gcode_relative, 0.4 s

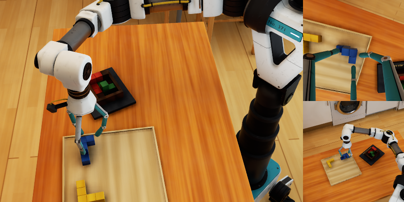R 613 -274 65, 0 0 -100, -79 -62 0, 61, tips 0 -56 200, 23 14 199, -25 14 199. Base. Camera 982 382 1050, -46 -47 -75, -72 70 0

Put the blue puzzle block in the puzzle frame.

G91 G1 X-0.3 Y-0.5 Z-3.4 A0.0 B0.0 C0.0 S60.9
